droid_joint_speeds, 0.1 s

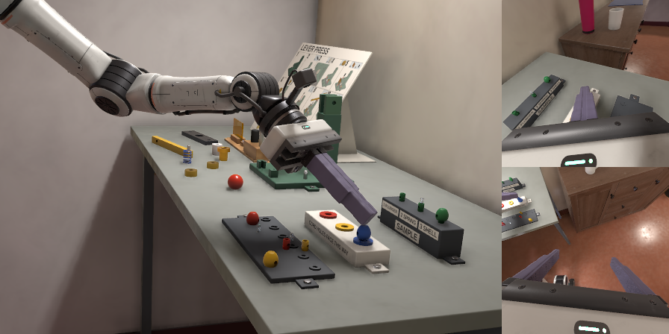R joints 57 124 -19 143 -61 79 44, 285 -359 319, 43 -3 -90, -16 -99 -4, 128. L joints 45 21 -47 76 -133 43 -3, 687 43 67, 65 -51 -57, -61 -79 1, 0. Torso joints 341. Base. Camera 530 -786 325, -1 97 -24, 100 2 6

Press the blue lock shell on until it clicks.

[-0.06, -0.02, 0.03, -0.01, -0.02, -0.01, 0.02, 0.00, 0.05, -0.06, -0.07, -0.21, 0.07, 0.12, -0.06, 1.00, 0.000, 0.000, 0.000, 0.00]
